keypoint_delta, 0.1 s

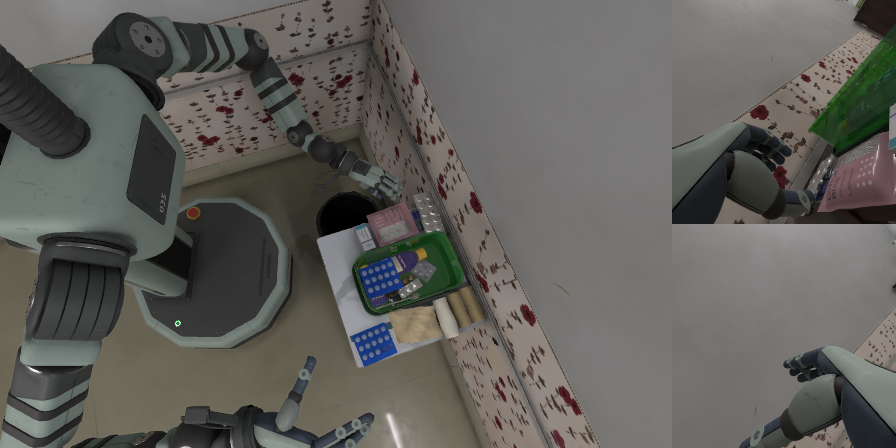R -3 538 -41, 67 -7 74, 72 -19 -67, 81, tips 13 -10 103, 18 89 104, 3 90 105, -11 90 102. L 124 905 389, 63 71 -33, -61 71 37, 43, tips 13 -11 104, 17 -67 105, 3 -67 105, -11 -67 102. Camera 1495, -1 94 33, 100 1 0

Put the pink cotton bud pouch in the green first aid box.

R500500500500500500500500500 L497527510516485482500477476t500500500i500501500m500500500r500500500
